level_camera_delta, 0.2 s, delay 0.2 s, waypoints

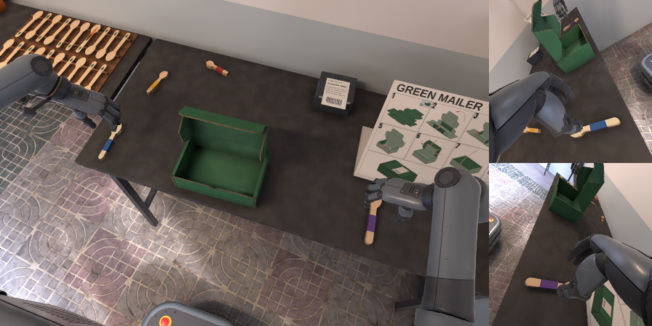R 353 769 278, 1 100 -1, -78 1 62, 54, tips 17 12 124, 27 82 125, 6 82 125, -16 82 121. L -407 768 535, 1 100 1, -100 1 3, 46, tips 17 -16 124, 26 -78 125, 6 -78 125, -15 -78 121. Base. Camera 1659, 0 88 47, 100 0 0

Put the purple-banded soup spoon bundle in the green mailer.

R500500501t500500500i500500500m500500500r500500500 L488511503500522501501t500501500i500500500m500500500r500500500 B500500500
